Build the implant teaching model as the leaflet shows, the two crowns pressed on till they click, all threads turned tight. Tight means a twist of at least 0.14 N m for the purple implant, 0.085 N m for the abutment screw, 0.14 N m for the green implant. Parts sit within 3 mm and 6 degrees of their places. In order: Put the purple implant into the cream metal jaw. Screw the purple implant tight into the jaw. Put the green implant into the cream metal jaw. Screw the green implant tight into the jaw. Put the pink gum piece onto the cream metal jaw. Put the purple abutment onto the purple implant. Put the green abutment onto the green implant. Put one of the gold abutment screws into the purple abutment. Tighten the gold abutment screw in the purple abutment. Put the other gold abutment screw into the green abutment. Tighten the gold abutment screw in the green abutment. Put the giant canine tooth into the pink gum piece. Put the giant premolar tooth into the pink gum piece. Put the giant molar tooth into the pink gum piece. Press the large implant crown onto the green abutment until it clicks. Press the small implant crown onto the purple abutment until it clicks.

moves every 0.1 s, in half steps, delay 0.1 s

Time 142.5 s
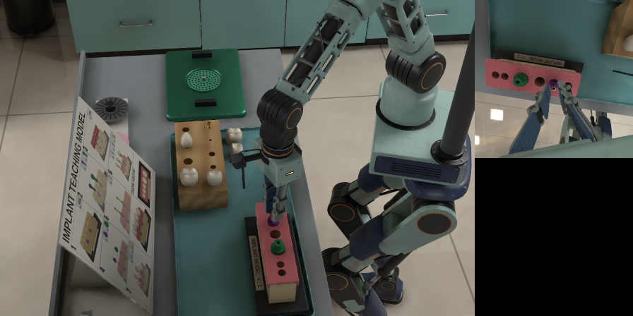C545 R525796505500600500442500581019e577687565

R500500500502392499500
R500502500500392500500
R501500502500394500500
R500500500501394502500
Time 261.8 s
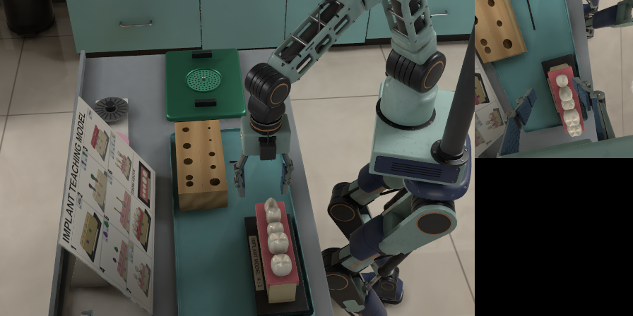C545 R517786517500600500599500510080e582684567

R453464572
R463480557502500499500
R476492536
R487498521
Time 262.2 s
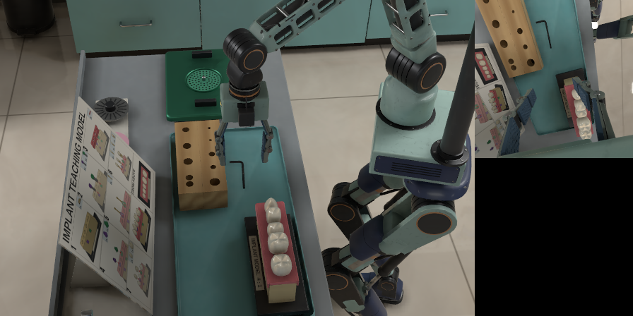C545 R508779531500600499599500510080e581683572

hold
hold
hold
hold
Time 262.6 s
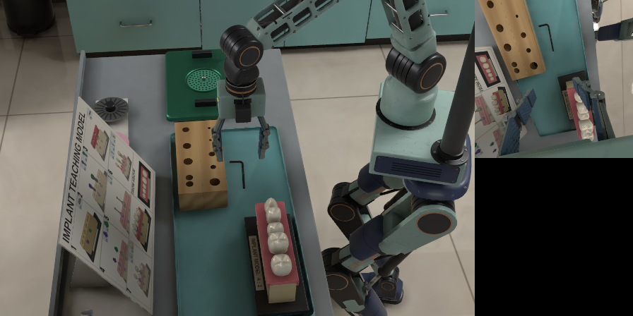C545 R507779532500600500599500510080e580683573

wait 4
R498500501
hold
hold
hold
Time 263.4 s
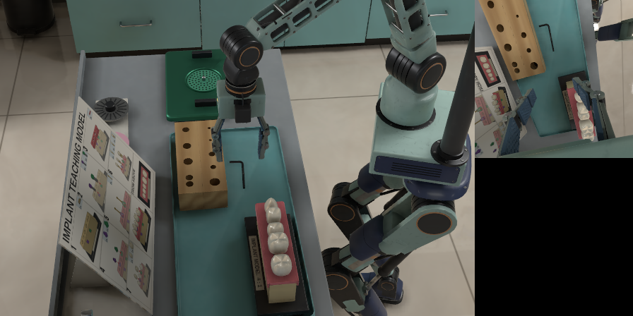C545 R506779532500600500599500510080e580683573

hold
hold
hold
hold
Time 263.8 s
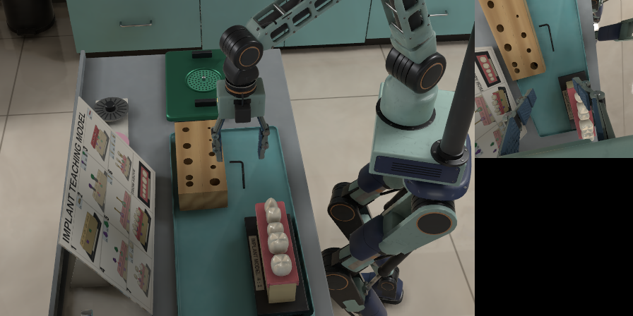C545 R506779532500600500599500510080e580683573

hold
hold
hold
hold
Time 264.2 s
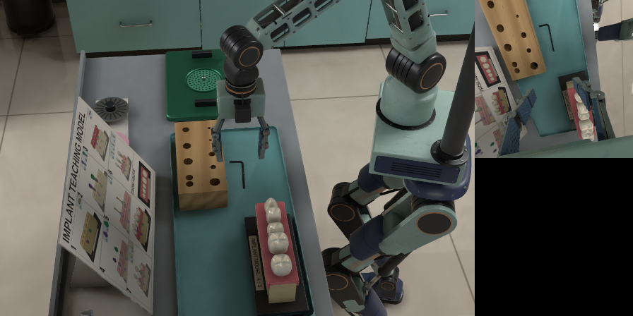C545 R506779532500600500599500510080e580683573

done
